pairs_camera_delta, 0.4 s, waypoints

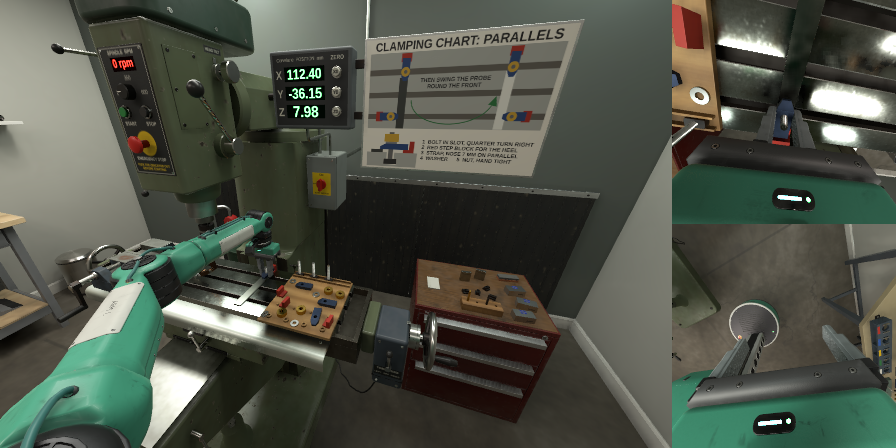R 538 170 43, 0 91 41, 85 22 -48, 110. L -258 179 911, 1 91 41, -95 -12 28, 24. Base. Head 32 24. Camera 554, 0 -91 -41

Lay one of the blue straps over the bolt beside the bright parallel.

R: position x=+1 y=+0 z=-1 rotation rx=+0.1 ry=+0.0 rz=+0.0 | L: rotation rx=+0.1 ry=-0.2 rz=+0.4 grip=+15 | base forward=+0 left=+0 turn_left=+0.0
